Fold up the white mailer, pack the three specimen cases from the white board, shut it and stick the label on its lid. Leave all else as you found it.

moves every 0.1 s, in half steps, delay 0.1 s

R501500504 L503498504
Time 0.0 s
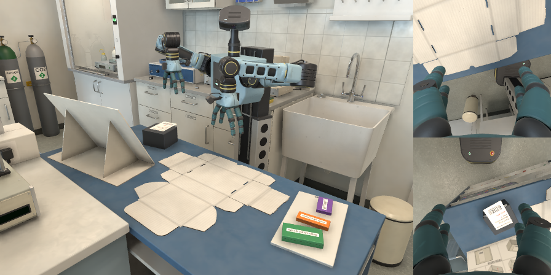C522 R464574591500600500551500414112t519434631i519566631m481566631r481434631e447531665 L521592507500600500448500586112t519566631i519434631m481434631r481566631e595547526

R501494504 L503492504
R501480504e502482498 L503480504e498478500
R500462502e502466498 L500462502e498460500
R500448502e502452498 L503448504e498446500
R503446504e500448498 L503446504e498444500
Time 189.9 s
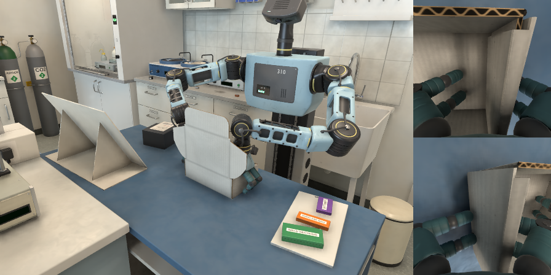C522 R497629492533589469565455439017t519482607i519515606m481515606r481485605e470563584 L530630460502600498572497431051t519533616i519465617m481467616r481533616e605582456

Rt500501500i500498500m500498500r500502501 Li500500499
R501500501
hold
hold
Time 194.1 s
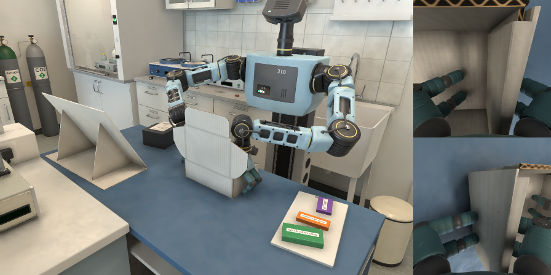C522 R496628493536587466564451441009t519487606i519513606m481512607r481488605e469564586 L530631460502600498572497431049t519533616i519467616m481468616r481533616e605583456

Rm500499499r500500501 Lm500498501
Rt500501500i500497498m500496497r500502499
Rt500502499i500494497m500494496r500504498 Lm500497502
Rt500503498i500494496m500493495
Rt500501499i500495497m500494496 Li500497502
Ri500496498m500495497
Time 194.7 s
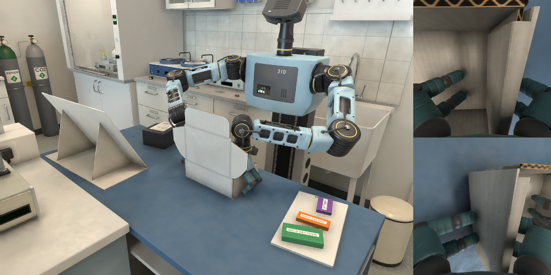C522 R496628493537587466564450441011t519487606i519513607m481513607r481488606e470565586 L530631460502600498572497431049t519533616i519467616m481467616r481533616e605583456

R501500501 L501500501500500500500
hold
hold
hold
R503500500m500496497r500503499
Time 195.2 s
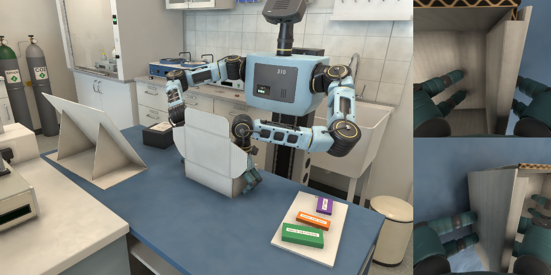C522 R496628493537587466564450441010t519487606i519513607m481512607r481488606e469564586 L530631460501600499572498431051t519533616i519466617m481466617r481533616e605583456

R503500500499500499500i500498498m500497498r500502499 Li500499500
R501502501495498494500i500499500m500499500r500501500 L500504500m500499500
R500504503492498491500t500499500i500501500m500501500r500499500 L500506500
R498504504490498490500t500499500r500500501 L500508500
R500504503490500490500t500500499m500500499r500500501 L501510501i500499500m500499500
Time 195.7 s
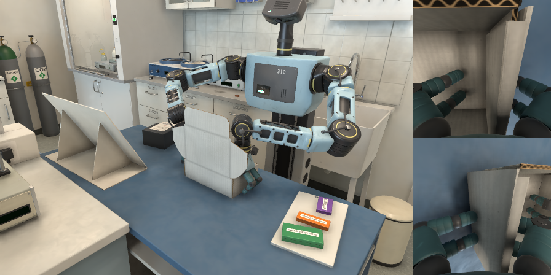C522 R496628493538586465563449442010t519487606i519513607m481513608r481487606e470565587 L530631460501600498572498431050t519533616i519466617m481466617r481533616e605583456

R499504501t500501500i500499499 L503510500
Li500499500m500499500
Ri500498499m500498499r500500499
Ri500497499
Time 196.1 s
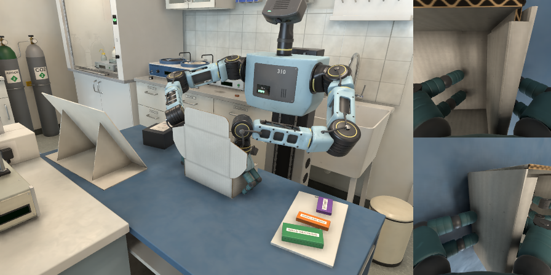C522 R496628493542582461561443445012t519487606i519515608m481514608r481487606e470567589 L529631460501600499572499431050t519533616i519467616m481467616r481533616e605583456

Rm500497499
hold
R501502501501500501500i500497498
R501504501507500507500
R503504500510500510500i500496498m500497499r500500501
Rm500497498
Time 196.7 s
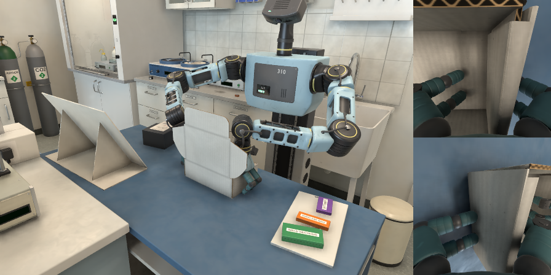C522 R496629493541583462561444444011t519487606i519514608m481514608r481487605e470566588 L529631460501600499572499431049t519533616i519467616m481467616r481533616e605583456

R501502501505502506500m500497498 Li500498501
R501502501i500497498 Lm500498501
hold
R501502501500500500500
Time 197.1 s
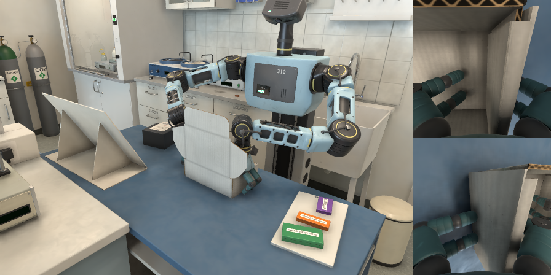C522 R496629493538586465563448442010t519487606i519513607m481513608r481487606e470565587 L529631460501600499572499431049t519533616i519467616m481467616r481533616e605583456

hold
Rt500501500
hold
R501504501r500501500
R501508499t500501499
R501510499m500497498
R503512500
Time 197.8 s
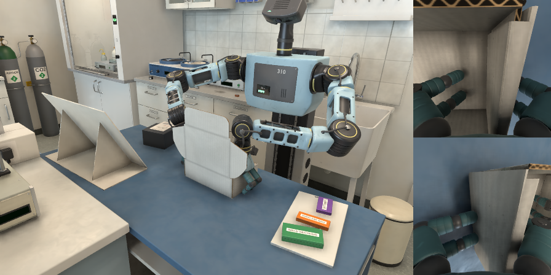C522 R496629493538586465563449442010t519487606i519513607m481513608r481487606e470566587 L529631460501600499572499431049t519533616i519467616m481467616r481533616e605583456

R503516500i500498498
R503518500
R503520500
R503524500i500497498r500500501 Li500498501m500498501
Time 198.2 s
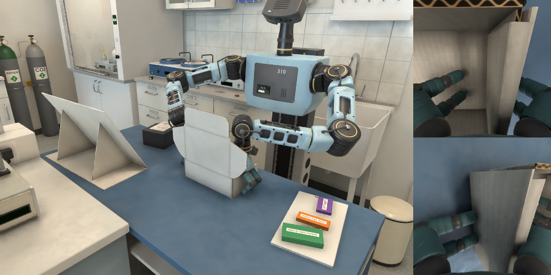C522 R496630493537586465563449442010t519487606i519513607m481513607r481487605e470566586 L529631460501600499572499431049t519533616i519467616m481467616r481533616e605583456

R503526500
R503526500
hold
hold
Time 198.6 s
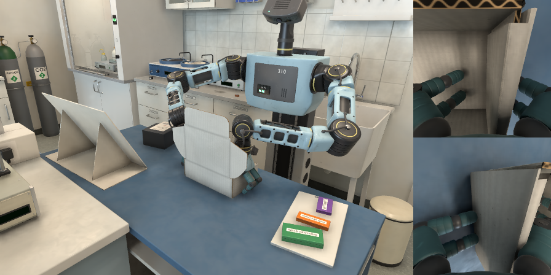C522 R496630493537586465563449442010t519487606i519513606m481513607r481487605e470566586 L530631460501600499572499431050t519533616i519467616m481467616r481533616e605583456

R501516501504500502500t500492501i500507500m500507499r500491503 Li500498501
R501510501508500506500t500488502i500510501m500511500r500486504
R500500503511500509500t500489503i500512502m500512501r500487504
R501492501512500510500t500495502i500509502m500510501r500494502 L503504500
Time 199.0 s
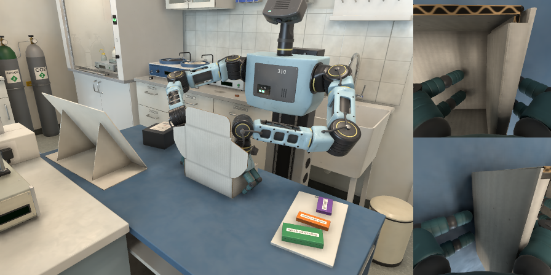C522 R496631493535588467564452440026t519478608i519520607m481520607r481478608e470566585 L529631460501600499572499431050t519533616i519467616m481467616r481533616e605583456

R503484500i500507502m500507501 L506484503496498496500
R503474500507500507500t500499501i500505502m500506502r500498501 L510456505493496493500
R501450501509500513500i500502501m500503501r500499500e495464483 L515422502e491462484
R501426504518500522500i500500501m500501501 L519398496i500501499m500501499e500434470
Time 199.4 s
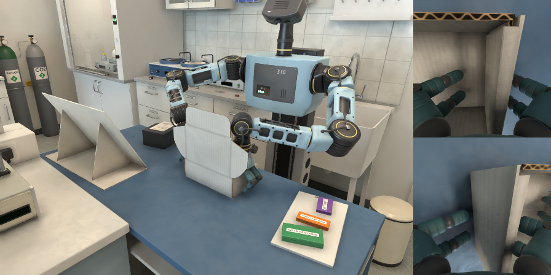C522 R496629493532590471566457438034t519475609i519525609m481524608r481475609e470564584 L530629460502600498573497431051t519533616i519466617m481466617r481533616e605582456

R501404504527500529500r500501500 L522390488e504416463
R498396507530500532500r500500501 L526396481e514408462
R482410528523500525500r500500501 L550420462e542416463
R465434554r500499500 L574444442e572436469
